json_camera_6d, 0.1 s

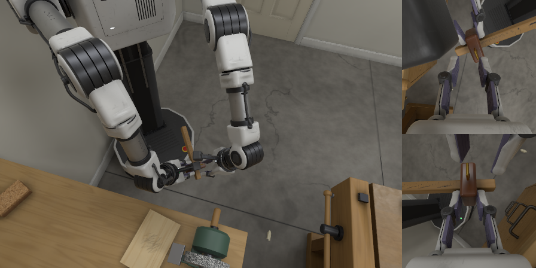R -44 122 844, 42 1 91, 29 94 -15, 24. L 17 112 804, -46 28 84, 8 -93 35, 32. Camera 866, 4 -50 -86
{"right": {"position": [-0.044, 0.122, 0.844], "rotation": [0.858, -0.329, -0.394, 0.293, 0.944, -0.151], "gripper": 0.024}, "left": {"position": [0.017, 0.112, 0.804], "rotation": [-0.886, -0.228, -0.403, 0.080, -0.933, 0.352], "gripper": 0.032}}

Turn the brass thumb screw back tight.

{"right": {"position": [-0.044, 0.122, 0.844], "rotation": [0.858, -0.329, -0.395, 0.293, 0.944, -0.151], "gripper": 0.000}, "left": {"position": [0.009, 0.104, 0.816], "rotation": [-0.850, 0.135, -0.510, -0.254, -0.952, 0.171], "gripper": 0.032}}
